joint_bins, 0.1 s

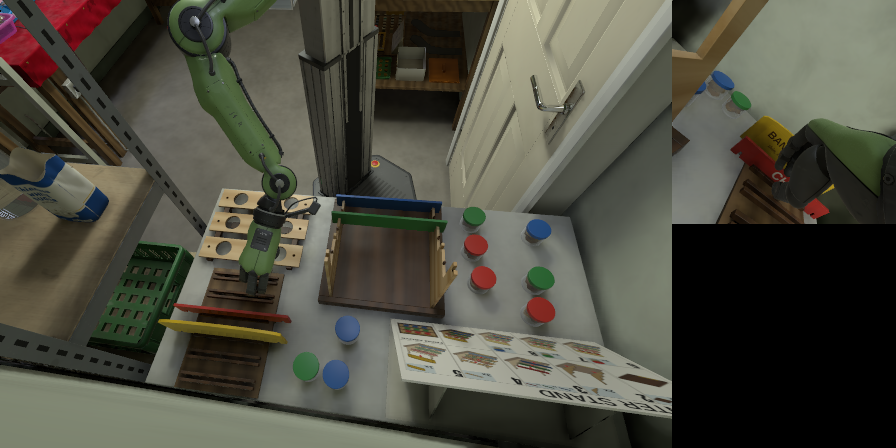R joints -41 71 84 -49 102, 273 -692 88, -7 -36 -93, 52 -81 27, 15, tips 15 32 124, 23 62 125, 6 62 126, -10 40 65. Torso joints 802. Base. Camera 592 -750 741, -38 35 -85, 74 67 -6

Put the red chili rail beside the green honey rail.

132 126 111 147 126 40 128 128 128 128 128 128 128 128 128 128 128 128 128 128 128 128
